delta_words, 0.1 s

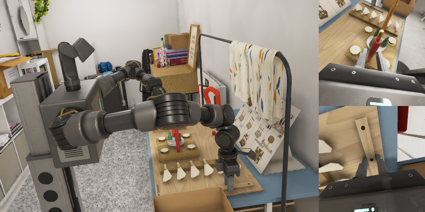R 197 645 873, 0 100 0, 9 0 -100, 26. L 8 550 1290, 28 59 -76, -94 0 -34, 28. Base. Camera 1407, -3 32 95, 99 11 0

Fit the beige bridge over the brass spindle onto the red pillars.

R right 0 close 13 L right 0 B500500500
